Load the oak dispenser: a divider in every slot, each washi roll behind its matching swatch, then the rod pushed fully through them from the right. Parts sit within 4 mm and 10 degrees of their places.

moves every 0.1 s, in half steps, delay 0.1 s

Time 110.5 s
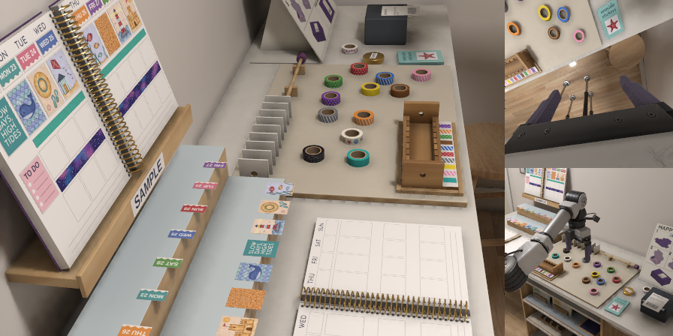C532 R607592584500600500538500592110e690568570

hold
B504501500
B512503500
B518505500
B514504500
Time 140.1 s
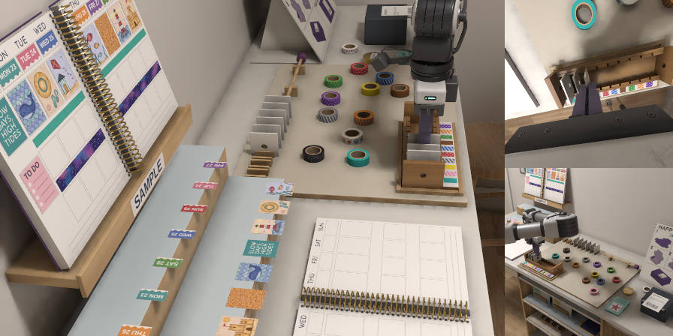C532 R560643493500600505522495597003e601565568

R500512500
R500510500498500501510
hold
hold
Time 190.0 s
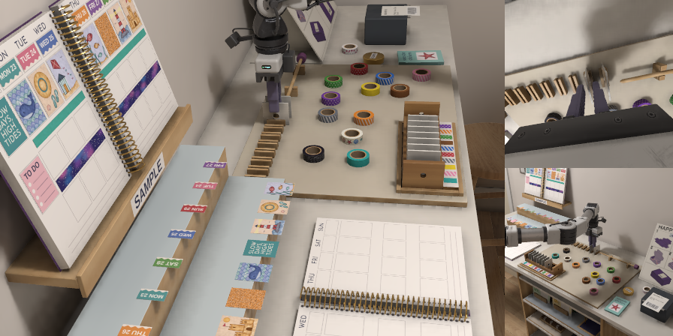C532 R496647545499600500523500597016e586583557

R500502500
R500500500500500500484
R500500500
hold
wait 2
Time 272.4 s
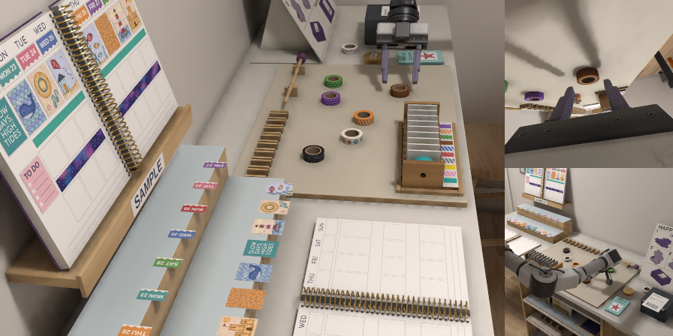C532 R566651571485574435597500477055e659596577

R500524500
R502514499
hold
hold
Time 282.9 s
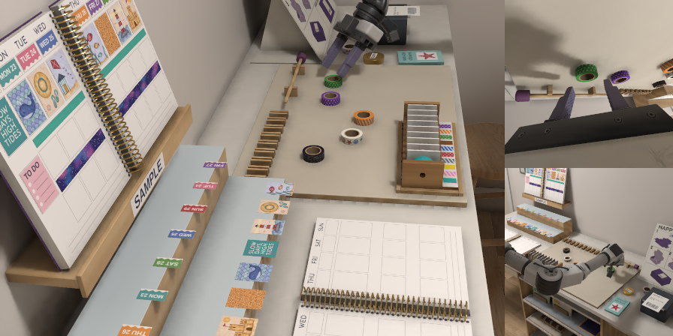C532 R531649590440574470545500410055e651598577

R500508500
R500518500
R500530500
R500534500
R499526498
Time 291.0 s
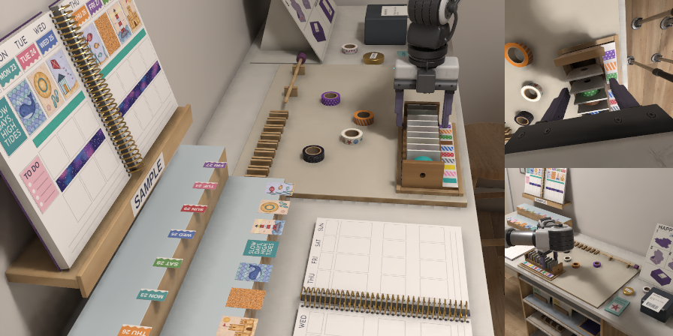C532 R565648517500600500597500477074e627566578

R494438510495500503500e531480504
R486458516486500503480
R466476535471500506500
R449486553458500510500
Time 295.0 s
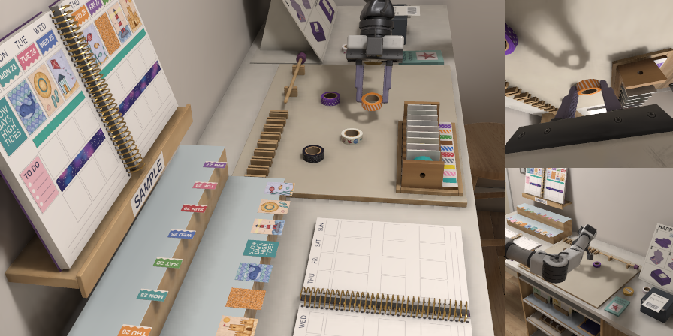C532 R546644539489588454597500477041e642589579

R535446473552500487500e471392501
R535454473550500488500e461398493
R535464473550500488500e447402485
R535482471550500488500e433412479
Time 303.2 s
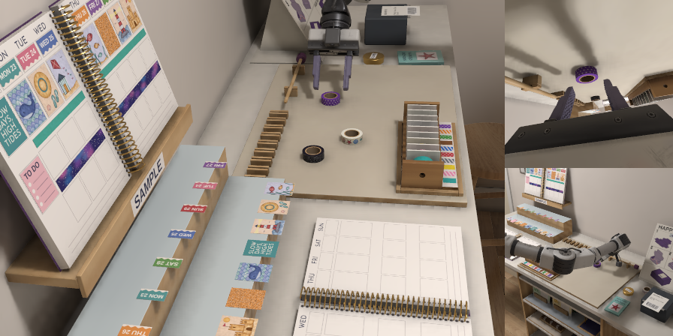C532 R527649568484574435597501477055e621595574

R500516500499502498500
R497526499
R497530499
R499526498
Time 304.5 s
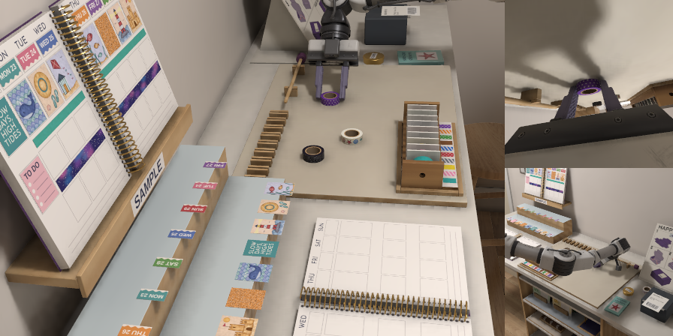C532 R527655568484575435597500476042e619598573

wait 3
R500490500
R503474496504500498500
R516454483516500496500
R533446467529500494500
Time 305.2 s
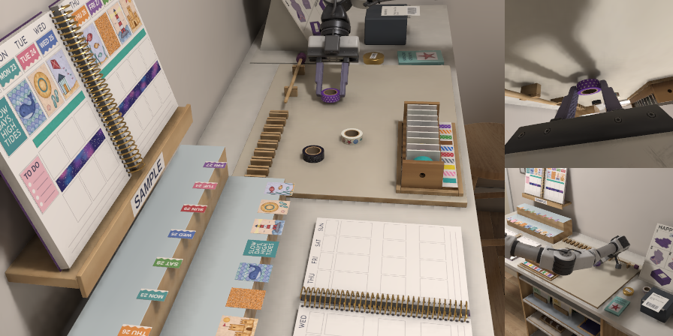C532 R527652567485576437597500476041e620596573

R546442454540500491500
R554446447545500488500
R558446443550498488500
R560448442550498488500
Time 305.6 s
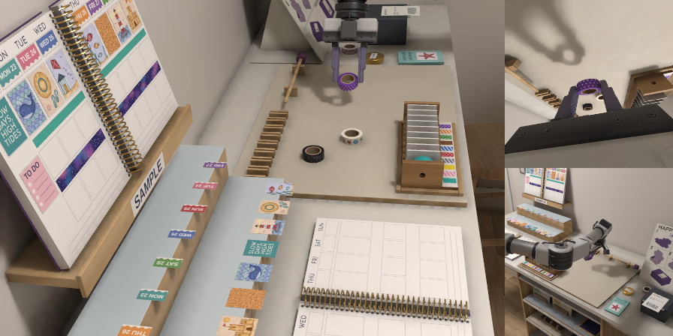C532 R537641557491592462597500476041e632582579

R560454442550500488500
R558466443549500486500
R557484441549500486500
R557498441551500485500
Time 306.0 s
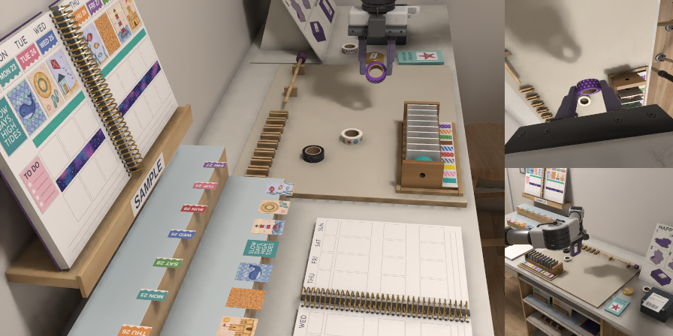C532 R550632545499600498597500476041e634560578

R558504443552500487500
R557504444550500488500e416470469
R553504446545500488500e412502473
R548506453542500490500e407506467
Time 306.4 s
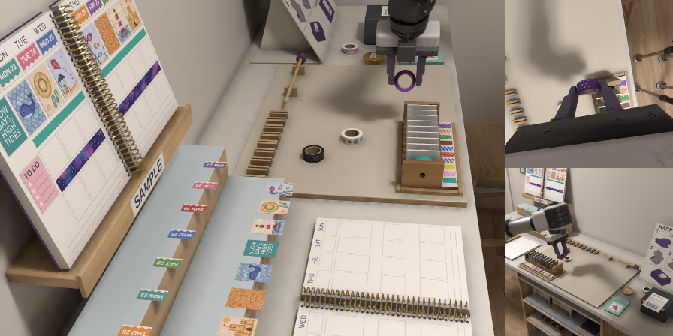C532 R562633533508594534597500476041e621547572

R531506468529500492500
R516508483514500497500
hold
hold
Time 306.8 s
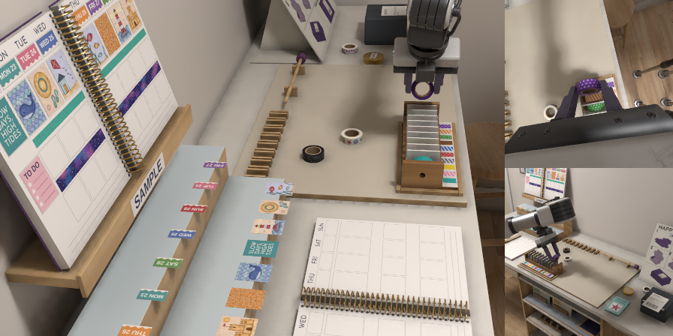C532 R567634528512586550597501477041e607548567

hold
hold
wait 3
R503510505500500500508
R504520507
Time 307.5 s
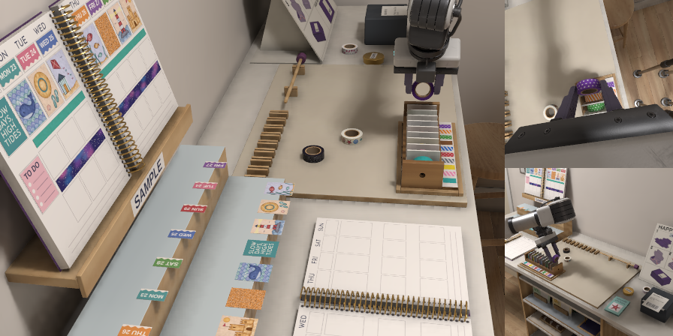C532 R567634528512586550597501476041e607548567

R502526504
R498522496
R497520495496500500500
R498518496489500501500
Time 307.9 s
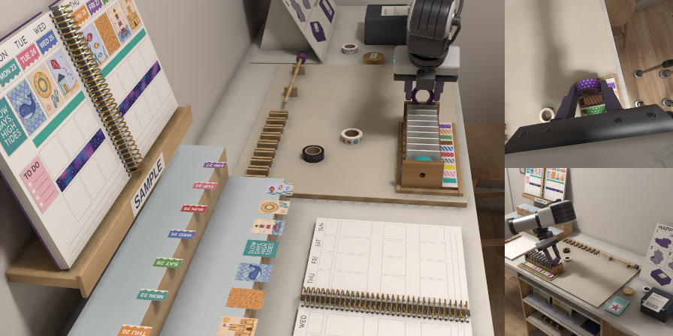C532 R568639528512586550597501476042e606550567

R500514496478500505500
R499506494466500508500
R500502496456500511500
R500500496453500513500
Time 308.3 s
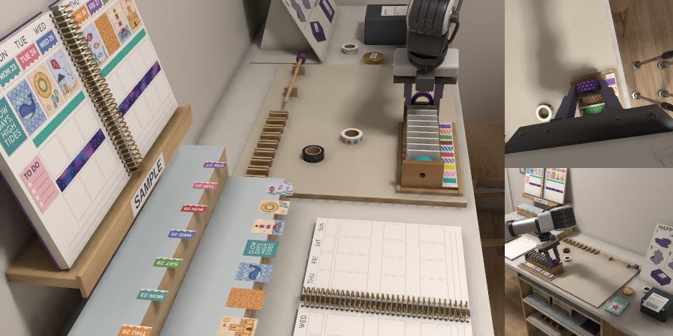C532 R568642528509592537597500476042e613553572

R500500496455500512500
R499500498460500509500
R499500498474500507500
hold
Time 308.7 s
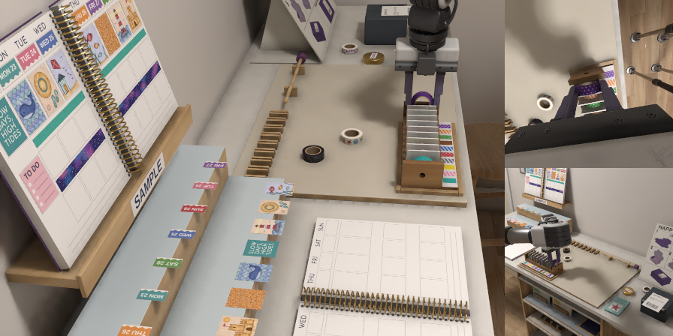C532 R568642527501600503597500476042e637561579

hold
hold
hold
R499504498
R500508500497502499500
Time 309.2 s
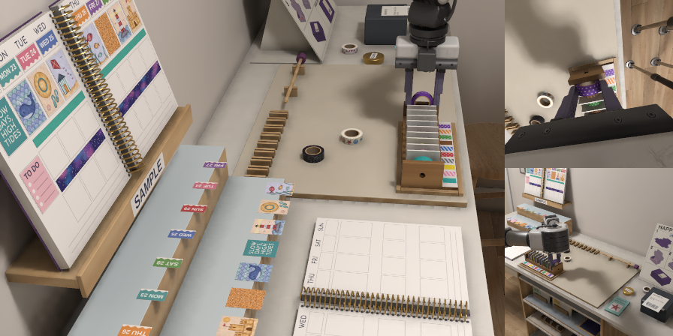C532 R568642527500600502597500477041e638561579

hold
hold
R502502499500500500500
hold
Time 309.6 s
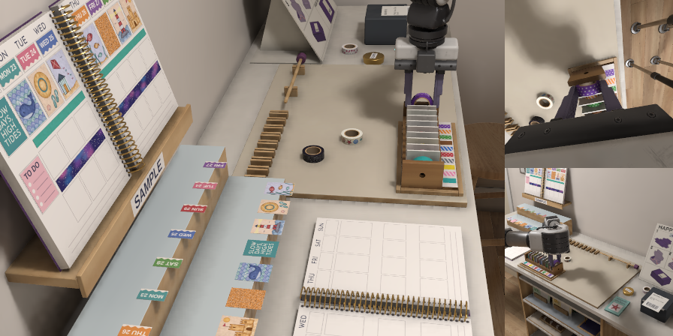C532 R568643527500600500597500476041e638562579

R499502498500500500533
hold
hold
hold
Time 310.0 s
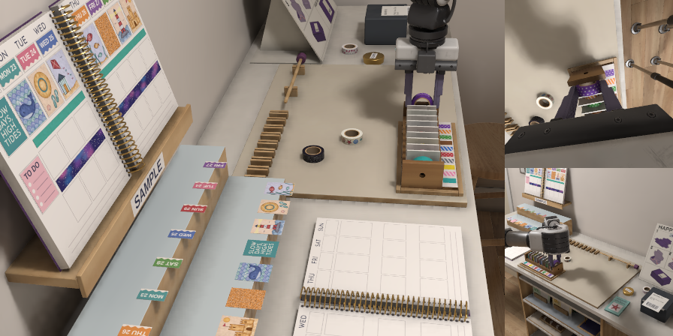C532 R568643527500600500597500476041e638562579

hold
hold
hold
hold
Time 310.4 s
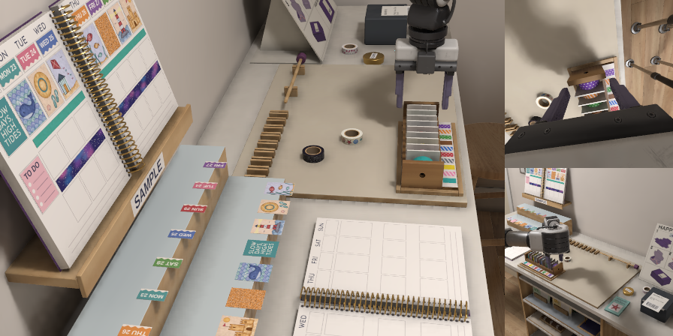C532 R568643527500600500597500476074e638562579

hold
hold
hold
hold
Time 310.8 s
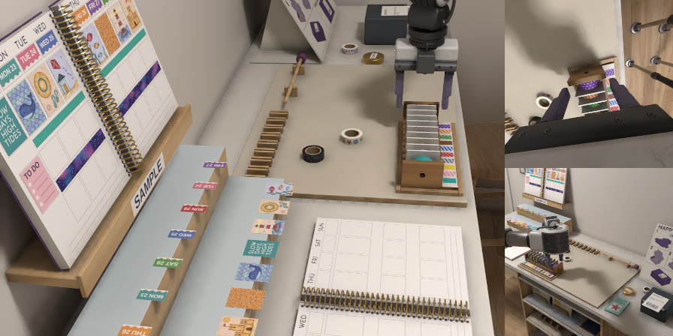C532 R568643527500600500597500476074e638562579

R501486502
R501474502
R498468505500506500500
R491470509502514499500e502490499
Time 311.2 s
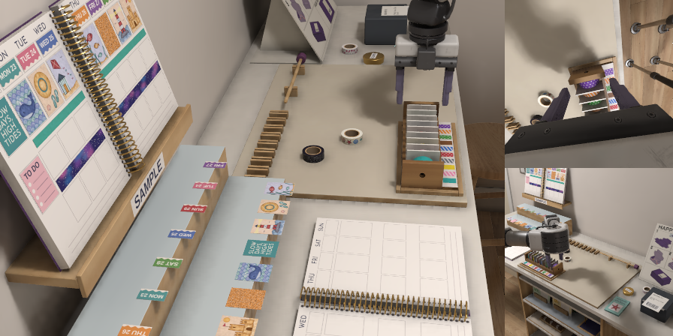C532 R568641527500600500597500476074e639561579

R482478523503528496500
R474488532502542495500
R467494537502550495500
R467498537503552494500
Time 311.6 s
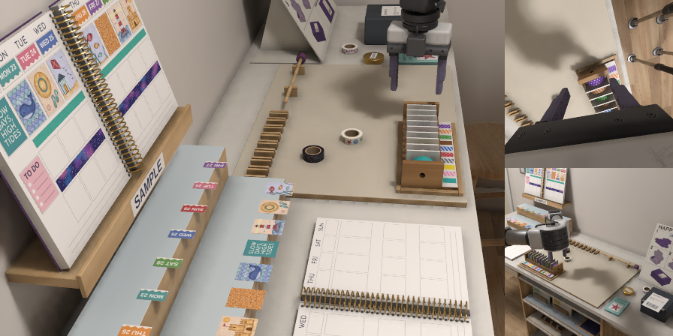C532 R564636531502600501591499458074e638559578

R468498539503552494500
R469498536503552494500
R470496538503552494500
R469498536503552494470
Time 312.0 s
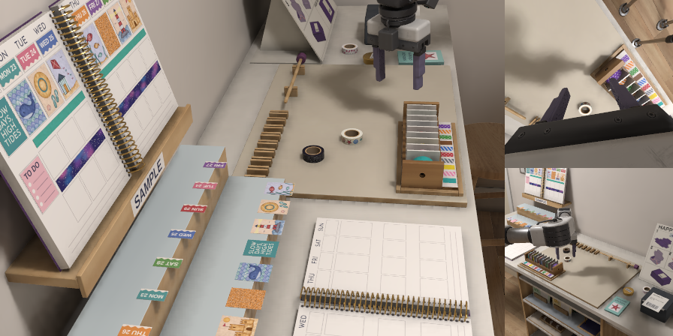C532 R557635539507600502568496427074e632558578

R467500537502552495500
R466502535499552494500
R469504536499552494500
R469504536499552494500
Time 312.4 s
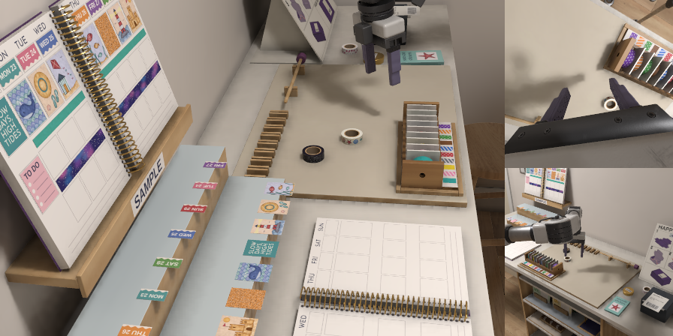C532 R551635547512599499536495407067e627558577

R468504534499552494500
R466504535499552494500
R466504535499552494500
R466504535499552494500
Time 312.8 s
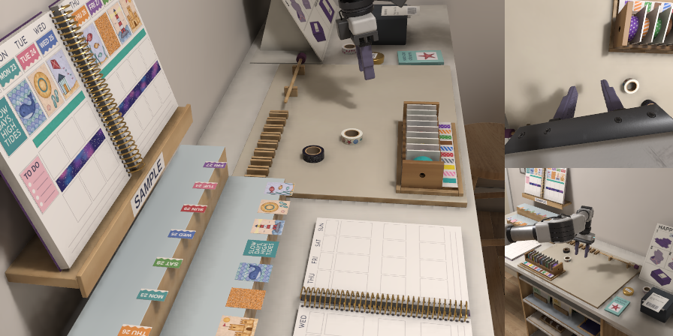C532 R544635554515599493498493400044e622559576

R467506533496552493500
R467508533495552496500
R466510534495550496500
R466510534495550496500
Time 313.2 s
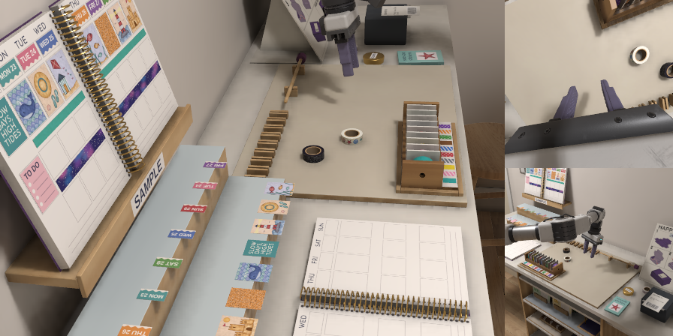C532 R537636561514598485461491408044e617562575

R464510534495552496500
R465508536496552497500
R464508534496552497500
R464510534496552497500
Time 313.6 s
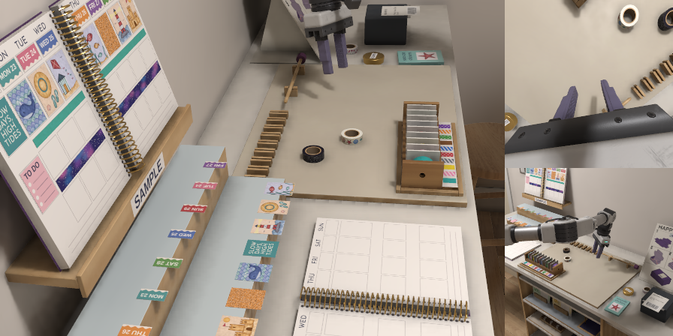C532 R529638568510597476430490430044e612566573

R464510534495552498500
R464512534493552499500
R462512535494552501500
R460512536496552500500
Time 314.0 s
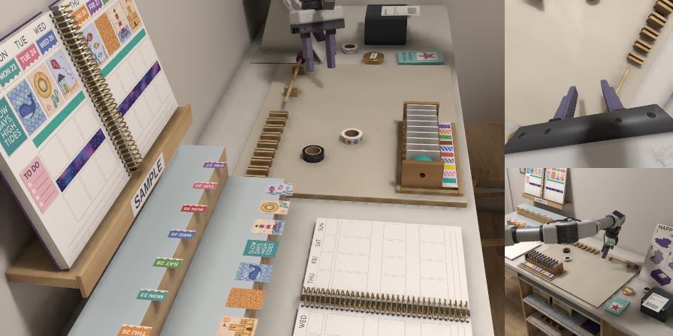C532 R522640576501595470408489462044e608570572

R463510537496552500500
R463510537495552503500
R463512537495550503500
R466514534496546500500
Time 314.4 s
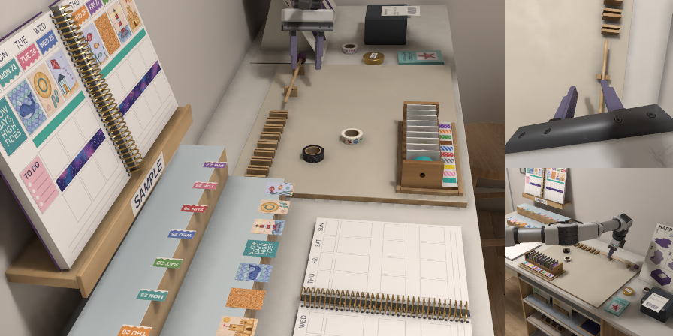C532 R513642584488594468401487499044e604574570

R475512522498532501500
R489510513498516501500
R497506504500506500500
hold
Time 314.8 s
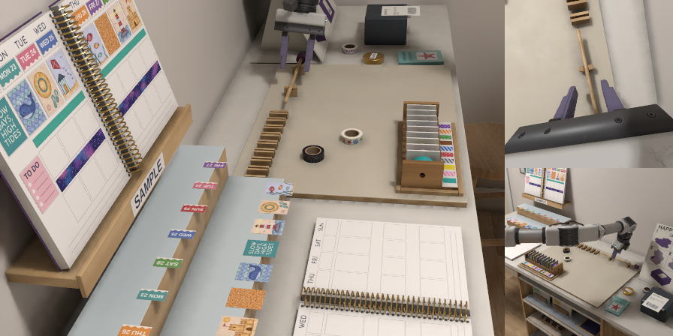C532 R508644589480593469404486523044e601576568

R500500500
hold
hold
hold
